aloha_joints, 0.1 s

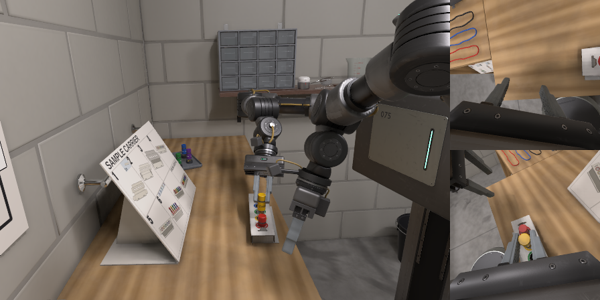R joints 89 44 -83 132 -55 -15 -69, 479 -98 101, 33 61 -72, 88 -48 0, 21. L joints 123 6 -117 121 -69 -2 -17, 499 105 102, 39 12 -91, -53 -78 -33, 63. Torso joints 605. Camera 767 584 483, -25 -92 -31, -96 27 -3
[2.140, 0.106, -2.036, 2.107, -1.211, -0.039, -0.290, 0.57, 1.551, 0.775, -1.450, 2.296, -0.958, -0.258, -1.197, 0.19, 0.605]

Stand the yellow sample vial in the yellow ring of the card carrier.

[2.140, 0.106, -2.036, 2.107, -1.211, -0.039, -0.290, 0.57, 1.527, 0.773, -1.455, 2.283, -0.946, -0.272, -1.223, 0.12, 0.605]
